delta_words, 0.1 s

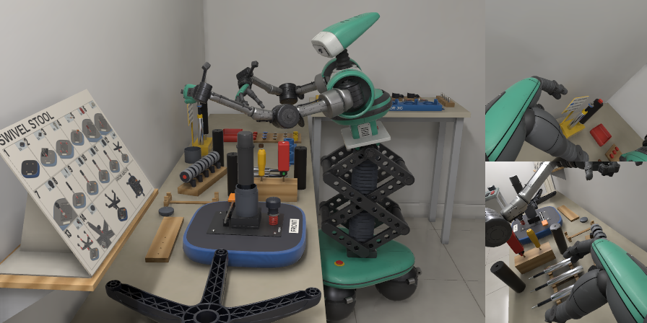R 40 500 2201, 54 64 -54, -71 0 -70, 86, tips 15 -4 125, 24 97 126, 6 97 126, -9 40 66, -21 39 59. L -178 405 2077, 34 33 88, 92 7 -38, 96, tips 15 9 124, 23 -103 125, 7 -103 125, -10 -40 66, -21 -39 60. Base. Camera 777, -1 32 95, 100 2 0

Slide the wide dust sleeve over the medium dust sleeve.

R right 0 open 1t500500500i500500500m500500500r500500500l500500500 L left 19 down 28 away 40 tipnear 7 ccw 5 tipright 2t500500500m500500500r500501500l500500499 B500500500
